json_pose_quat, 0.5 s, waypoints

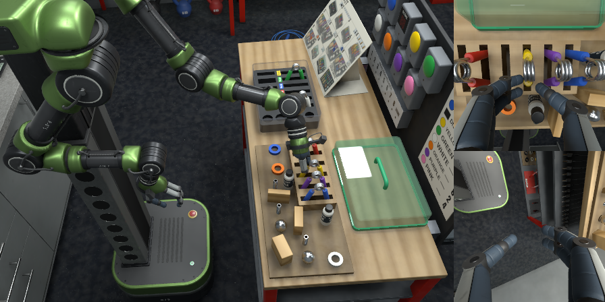R 171 -226 957, 35 -2 -94, 94 -4 35, 40, tips 0 -29 145, 12 28 146, -12 28 146. L 626 -118 965, 24 -2 -97, -10 -100 -1, 19, tips 0 18 146, 12 -18 147, -12 -18 146. Base. Camera 390 -930 2077, -2 63 -78, 100 -4 -6
{"right": {"position": [0.171, -0.226, 0.957], "rotation": [0.128, 0.712, 0.679, 0.122], "gripper": 0.040, "thumb": [0.000, -0.029, 0.145], "index": [0.012, 0.028, 0.146], "middle": [-0.012, 0.028, 0.146]}, "left": {"position": [0.626, -0.118, 0.965], "rotation": [0.004, 0.991, -0.049, 0.123], "gripper": 0.019, "thumb": [0.000, 0.018, 0.146], "index": [0.012, -0.018, 0.147], "middle": [-0.012, -0.018, 0.146]}, "base": [0.000, 0.000, 0.000]}

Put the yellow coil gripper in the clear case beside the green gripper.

{"right": {"position": [0.170, -0.226, 0.957], "rotation": [0.132, 0.712, 0.678, 0.127]}, "left": {"position": [0.631, -0.119, 0.949], "rotation": [0.004, 0.990, -0.050, 0.130], "gripper": 0.000, "thumb": [0.000, 0.010, 0.146], "index": [0.012, -0.013, 0.147], "middle": [-0.012, -0.014, 0.146]}}
